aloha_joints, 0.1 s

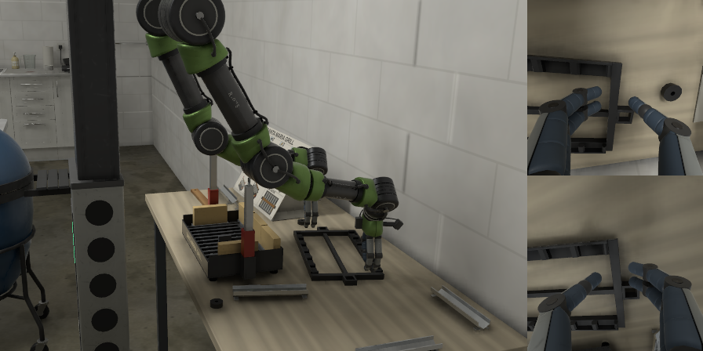R joints -3 22 56 44 -70 94, 607 -114 56, 1 5 -100, -23 -97 -5, 37, tips 0 -28 145, 12 27 146, -12 27 146. L joints -6 17 64 -44 -78 -89, 575 247 57, 1 5 -100, 23 97 5, 37, tips 0 28 146, 12 -27 147, -12 -27 147. Torso joints 794. Base. Camera -185 -1495 728, 31 91 -26, 95 -32 2
[-0.112, 0.290, 1.124, -0.760, -1.369, -1.550, 0.30, 0.000, 0.028, 0.146, 0.012, -0.027, 0.147, -0.012, -0.027, 0.147, -0.056, 0.392, 0.970, 0.766, -1.217, 1.637, 0.30, 0.000, -0.028, 0.145, 0.012, 0.027, 0.146, -0.012, 0.027, 0.146, 0.794, 0.000, 0.000, 0.000]

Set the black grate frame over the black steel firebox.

[-0.115, 0.294, 1.116, -0.761, -1.367, -1.545, 0.30, 0.000, 0.029, 0.146, 0.012, -0.027, 0.147, -0.012, -0.027, 0.147, -0.056, 0.392, 0.970, 0.766, -1.217, 1.636, 0.29, 0.000, -0.028, 0.145, 0.012, 0.027, 0.146, -0.012, 0.027, 0.146, 0.794, 0.000, 0.000, 0.000]
